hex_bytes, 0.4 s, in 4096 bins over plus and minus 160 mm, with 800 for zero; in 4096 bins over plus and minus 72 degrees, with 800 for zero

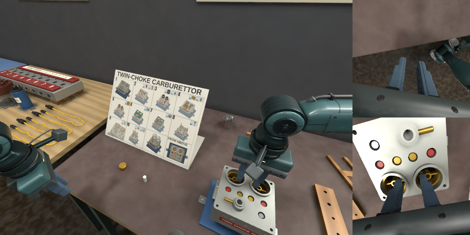R 188 381 235, -1 100 0, -91 -1 43, 30. L -304 407 229, 16 98 13, 66 -1 -75, 20. Base. Head 0 37. Camera 515, 0 60 80, 100 0 0

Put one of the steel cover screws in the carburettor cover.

7FE8025F08008008008B8800800800800800800D07800800800800800
